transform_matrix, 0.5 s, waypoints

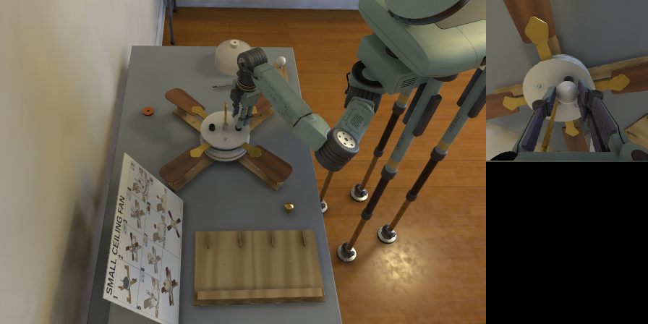R 631 -114 937, 10 -4 -99, -18 98 -6, 37. Base. Camera 1072 823 2042, -27 -54 -79, -92 39 5
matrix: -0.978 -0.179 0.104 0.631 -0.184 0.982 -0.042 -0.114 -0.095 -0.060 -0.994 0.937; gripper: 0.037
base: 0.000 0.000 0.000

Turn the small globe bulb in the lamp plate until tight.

matrix: -0.759 0.643 0.105 0.630 0.644 0.765 -0.033 -0.114 -0.101 0.042 -0.994 0.937; gripper: 0.032
